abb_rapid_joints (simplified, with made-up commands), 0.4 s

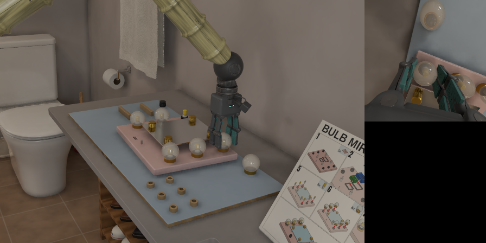R joints 130 15 -12 84 0 -43 81, 818 -483 76, 1 -1 -100, -98 17 -1, 47. Torso joints 568. Camera -125 -1363 652, 61 70 -38, 76 -65 4
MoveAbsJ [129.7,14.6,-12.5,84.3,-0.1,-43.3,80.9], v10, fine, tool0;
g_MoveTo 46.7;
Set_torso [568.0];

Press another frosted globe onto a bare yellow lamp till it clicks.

MoveAbsJ [128.4,15.1,-11.9,84.0,-0.6,-42.4,81.2], v30, fine, tool0;
g_MoveTo 39.2;
Set_torso [566.3];
